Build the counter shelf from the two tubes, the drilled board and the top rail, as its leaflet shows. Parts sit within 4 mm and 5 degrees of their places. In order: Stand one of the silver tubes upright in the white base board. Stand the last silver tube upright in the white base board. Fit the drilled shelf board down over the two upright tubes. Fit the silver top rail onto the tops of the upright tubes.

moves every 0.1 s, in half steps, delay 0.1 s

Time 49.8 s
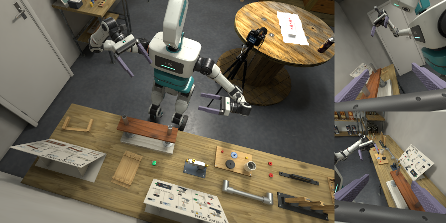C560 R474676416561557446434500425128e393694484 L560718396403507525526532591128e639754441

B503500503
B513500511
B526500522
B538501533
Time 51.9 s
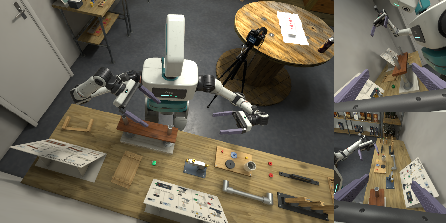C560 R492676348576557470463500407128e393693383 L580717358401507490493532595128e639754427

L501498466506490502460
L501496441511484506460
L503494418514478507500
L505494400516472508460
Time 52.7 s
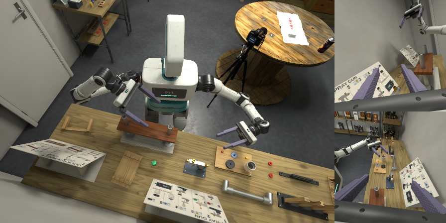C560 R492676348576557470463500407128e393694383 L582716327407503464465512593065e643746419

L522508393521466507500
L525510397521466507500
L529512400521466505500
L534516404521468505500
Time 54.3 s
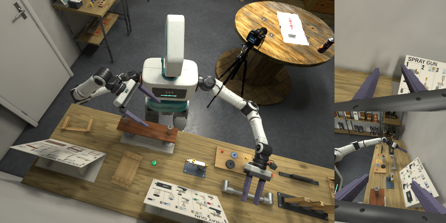C560 R492676348576557470463500407128e393694383 L615734257475541412407463509065e640726387

L546528484518466498500
L546530490518464498500
L544532496518464498500
L540534501516466497500
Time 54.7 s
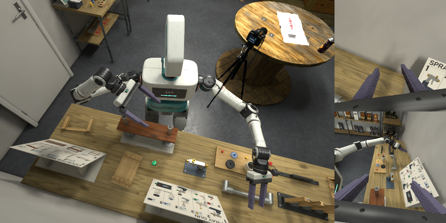C560 R492676348576557470463500407128e393694383 L625741254498554416409465480065e636726382

L538536507514466496500
L535542510514464496500
L531544513514464496500
L526546516515466495500
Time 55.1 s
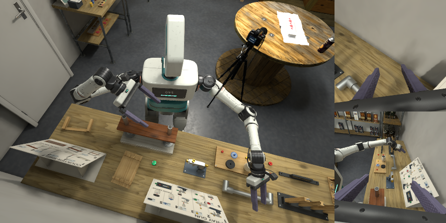C560 R492676348576557470463500407128e393694383 L632749255519561423416470456065e634726378

L523546519515466495500
L518548521515464495500
L515552524515464495500
L510554527515464495500
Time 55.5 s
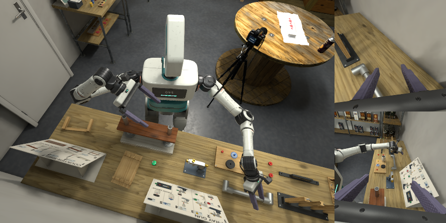C560 R492676348576557470463500407128e393694383 L638760260542569441432481429065e626728371

L505554529515466495500e462504468
L500552530513466492500e462494468
L498552531513466492500e457490464
L496552530513468494500e455490465
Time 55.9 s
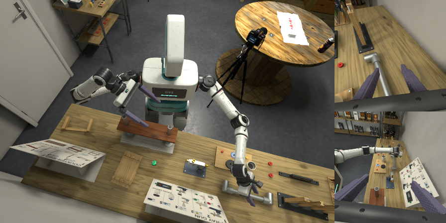C560 R492676348576557470463500407128e393693383 L639771266557571459450490414065e620729365

L495550528510470495500e452490466
L499546521508476496500e456498474
L502542513507484498500e462506482
L504534508504492499500e476508490
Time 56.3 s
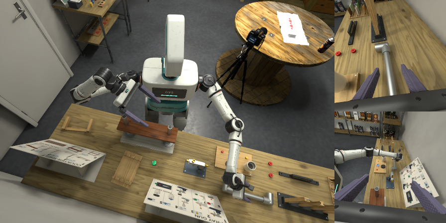C560 R492676348576557470463500407128e393694383 L639783272568571481472500404065e608728357

L506522502
L504510499
hold
hold
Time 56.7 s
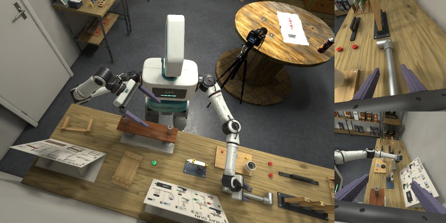C560 R492676348576557470463500407128e393694383 L639787272568571483474501403065e606729357

L503506499
L505514498
L507524498e492500497
L510530497e489504496
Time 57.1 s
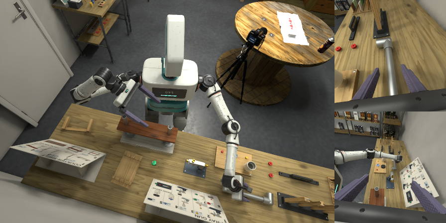C560 R492676348576557470463500407128e393693383 L640791272568571483474502403065e605729357

L510530495498500499500e486510497
L510530497
L509522499
L504514499
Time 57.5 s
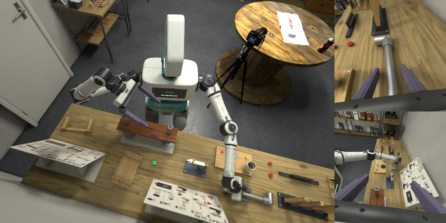C560 R492676348576557470463500407128e393693383 L643797271569571483474501403065e602731356

hold
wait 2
L500500500500500500460
L500500500500500500460
L500500500500500500460
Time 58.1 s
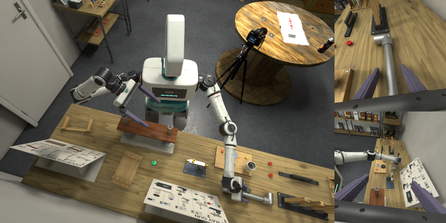C560 R492676348576557470463500407128e393693383 L643797271569571482474501403065e602732356

hold
L500500500500500500460
L501500498500500500473
hold
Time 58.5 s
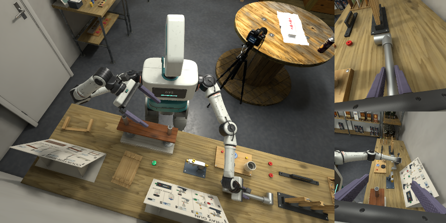C560 R492676348576557470463500407128e393693383 L643797271569571482474501403027e602732356

hold
hold
L500490500
L500478500
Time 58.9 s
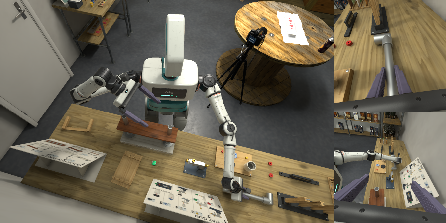C560 R492676348576557470463500407128e393693383 L643797271569571483474501403026e602732356

L496456501499504502500
L490438505499508504500
L480426508499516508500
L473424512500522513500
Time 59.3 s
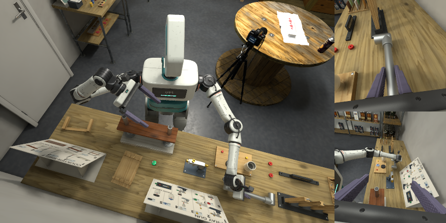C560 R493676348576557470463500407128e393693383 L640786272564574477467500406026e613726360

L464424517500526517500
L461426520500530519500
L459426522500530519500
L457428521500530517500
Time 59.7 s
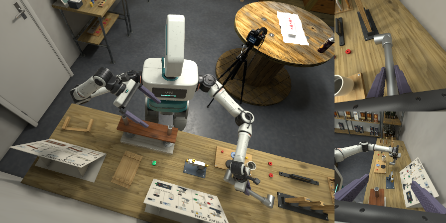C560 R493676348576557470463500407128e393693383 L633773276548581466449494414026e625721368

L453428520502532518500
L452428522502532520500
L450428523502532520500
L447432526502530518500
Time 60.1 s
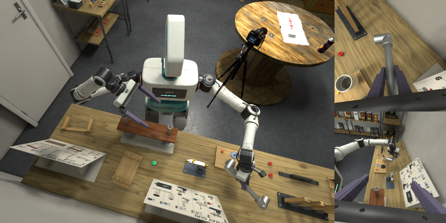C560 R493676348576557470463500407128e393693383 L622757282523588458429485431026e635715377

L444432527502530518500
L442434526504532520500
L440436528504532520500
L437438529504530520500
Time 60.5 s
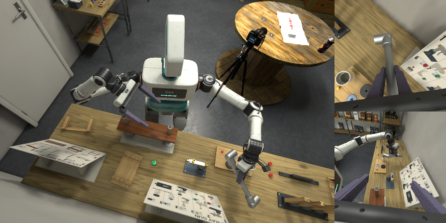C560 R493676348576557470463500407128e393693383 L609744288498591459417476449026e637712380

L434440532505530521500
L431444533507530522500
L431448535506528519500
L428450536505528521500
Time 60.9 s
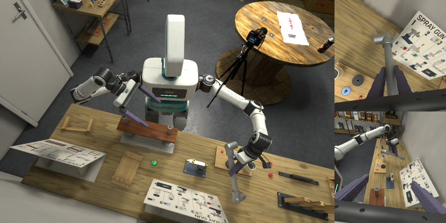C560 R493676348576557470463500407128e393693383 L594733295475591467413464467026e635709378

L425452538507530522500e489488488
L425456538509528522500e486486485
L423458539509528522500
L422462541509528522500
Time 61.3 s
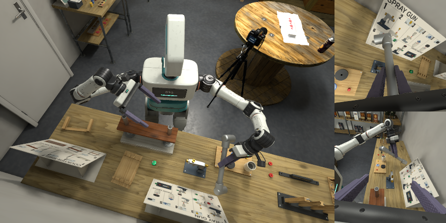C560 R492676348576557470463500407128e393693383 L580725303456588480414453482026e633707375

L420462542507528523500
L421466544509526524500
L420468546511526523500
L418472546511528523500
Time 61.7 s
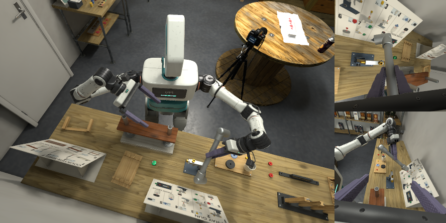C560 R493676348576557470463500407128e393693383 L562718312438579498421438496026e629708371

L418474546510528525500
L418476548510526525500
L418478548511526523500
L420478548511526523500
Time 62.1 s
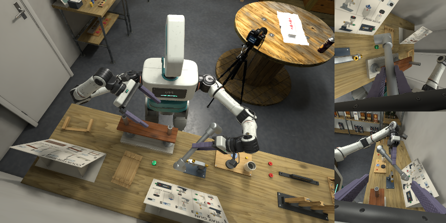C560 R493676348576557470463500407128e393693383 L543713323427565519434425506026e623711365

L419480550511526523500
L419482550511526523500
L419484550513528524500
L421486551513528524500
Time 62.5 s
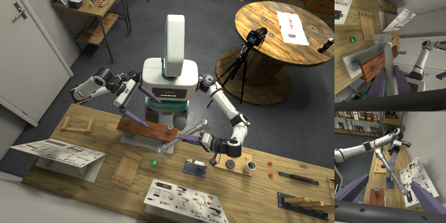C560 R492676348576557470463500407128e393693383 L522709336423547543453413511026e611718358

L421488551513526524500
L422488553513526524500
L422490553513526524500
L423490551513526524500
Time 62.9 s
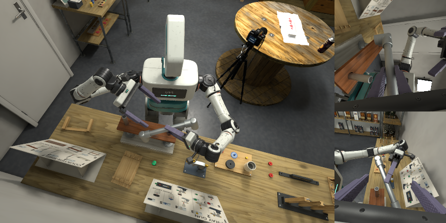C560 R492676348576557470463500407128e393693383 L505707348428528563472405510026e598726353

L425492552513526524500
L425494552513526524500
L428496549514524522500
L436500545512522519500
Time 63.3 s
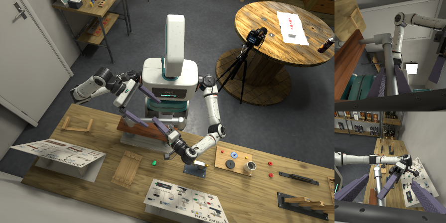C560 R492676348576557470463500407128e393693383 L488707359439509579491401504026e579733351

L451512536509516516500
L466520524507510511500
L483520511502504505500
L497518503501502503500
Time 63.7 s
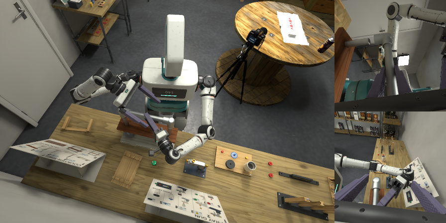C560 R492676348576557470463500407128e393693383 L480710365446500584500400500026e570737352

L502508501
hold
L499496502
hold
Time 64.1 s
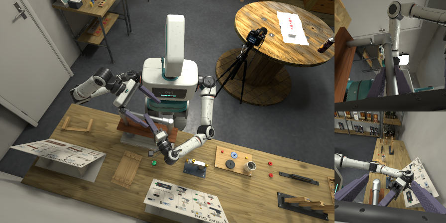C560 R492676348576557470463500407128e393693383 L480712365447500585500400500026e570738353

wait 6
L502498501
L502500501
L502502501502500501500
L502506501
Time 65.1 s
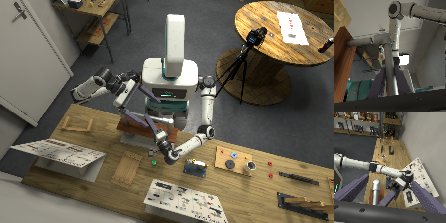C560 R492676348576557470463500407128e393694383 L480712365447500585500400500026e570739353

L502506501502498501500
L502506501
L502508501
L502510501
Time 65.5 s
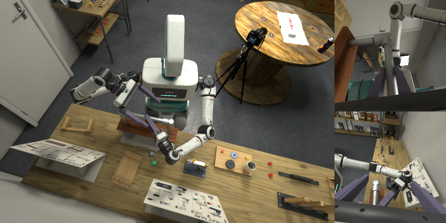C560 R492676348576557470463500407128e393694383 L480715365446500584500400499026e571740353

L500508500
L500508500
L499508502502500501500
L499508502
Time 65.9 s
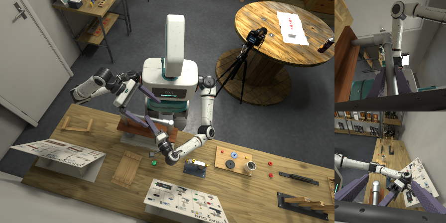C560 R492676348576557470463500407128e393694383 L480717365446499584500400499026e571741354

L500508500
L500508500
L500508500
L502508501
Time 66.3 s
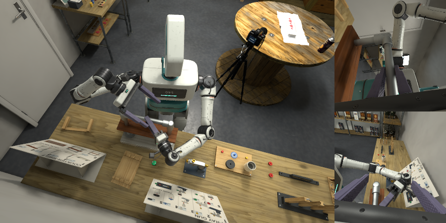C560 R492676348576557470463500407128e393694383 L480720365446499584500400499026e571743355

L502508501
L499506502
L500504500
L500504500
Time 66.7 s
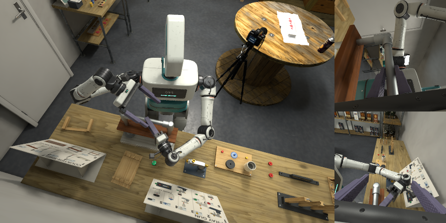C560 R492676348576557470463500407128e393694383 L480722365446499584500400499026e572744355

hold
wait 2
L500502500500500500539
hold
hold
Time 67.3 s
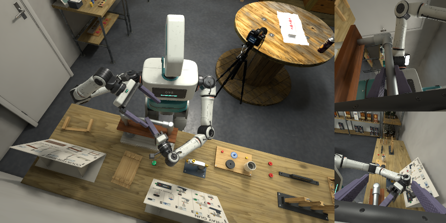C560 R492676348576557470463500407128e393693383 L480723365446499584500400499026e572744355

hold
hold
hold
L503500497
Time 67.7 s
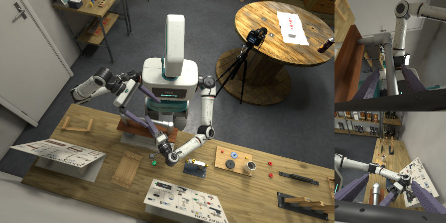C560 R492676348576557470463500407128e393694383 L480723365446499584500400499065e571744355

L508500490
L514500477
L523500464
L530500451500496500500
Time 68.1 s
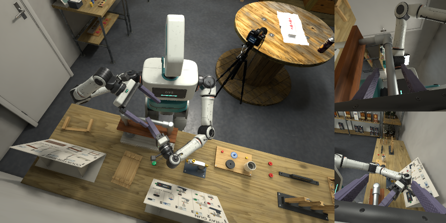C560 R492676348576557470463500407128e393694383 L483723361446499584500400499065e572743355

L536500438500490500500
L542500428500484500500
L543502424500480500500
L538502427500478500500
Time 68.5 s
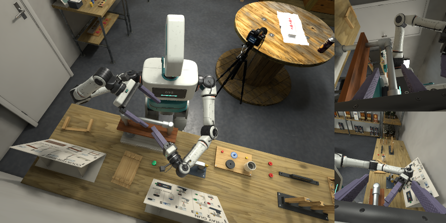C560 R492676348576557470463500407128e393694383 L492723344437499577500400499065e577739353

L533500435500478500500
L526500450500482500500
L518500466500488500500
L508500482500494500500
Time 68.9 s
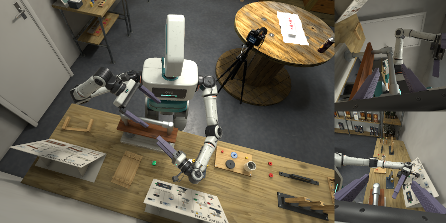C560 R492676348576557470463500407128e393694383 L499723333427499568500400499065e582737353

L503500492
hold
hold
hold
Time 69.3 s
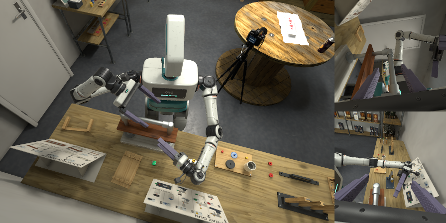C560 R492676348576557470463500407128e393694383 L499723332426499567500400499065e582737352

hold
hold
hold
hold
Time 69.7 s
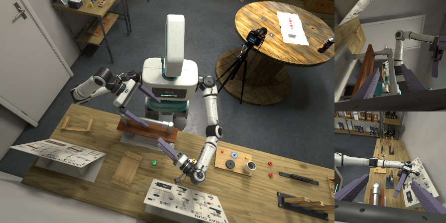C560 R492676348576557470463500407128e393694383 L499723332426499567500400499065e582737352

hold
hold
hold
hold
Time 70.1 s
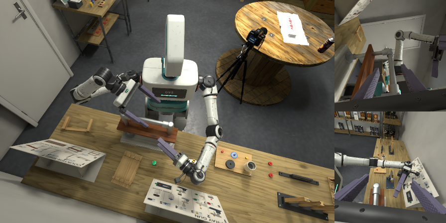C560 R492676348576557470463500407128e393694383 L499723332426499567500400499065e582737352

done
